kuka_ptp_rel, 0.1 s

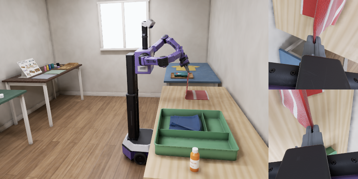R joints 95 49 93 118 -75 -103 10, 518 -146 318, 43 0 -90, 90 1 43, 3. L joints 135 41 50 119 -70 -71 2, 515 155 317, 43 1 -90, -90 0 -43, 4. Torso joints 840. Base. Camera 416 -2420 831, -20 93 -30, 98 19 -4

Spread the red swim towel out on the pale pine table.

R: PTP_REL {A1 -0.92, A2 0.74, A3 -0.89, A4 1.97, A5 -1.84, A6 0.75, A7 1.17}
R: GRIP(0.0)
L: PTP_REL {A1 -0.74, A2 0.54, A3 -0.59, A4 2.26, A5 -2.71, A6 0.38, A7 2.49}
L: GRIP(0.0)
